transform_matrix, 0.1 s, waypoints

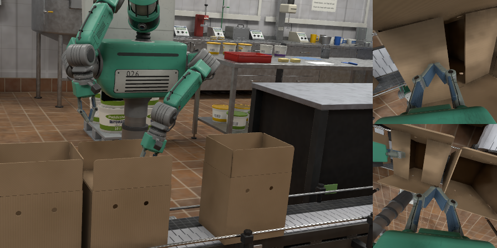R 465 -379 490, 0 15 -99, -6 -99 -15, 0. L 512 -188 301, -3 -31 -95, -7 -95 31, 0. Camera 2077 -924 887, -84 49 -23, 48 87 7
right matrix: 0.998 -0.056 0.003 0.465 -0.055 -0.987 0.152 -0.379 -0.006 -0.152 -0.988 0.490; gripper: 0.000
left matrix: 0.997 -0.069 -0.026 0.512 -0.074 -0.949 -0.306 -0.188 -0.003 0.307 -0.952 0.301; gripper: 0.000

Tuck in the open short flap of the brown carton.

right matrix: 0.999 -0.036 0.005 0.473 -0.036 -0.994 0.100 -0.363 0.001 -0.100 -0.995 0.472
left matrix: 0.997 -0.070 -0.020 0.513 -0.072 -0.950 -0.304 -0.192 0.002 0.304 -0.953 0.291
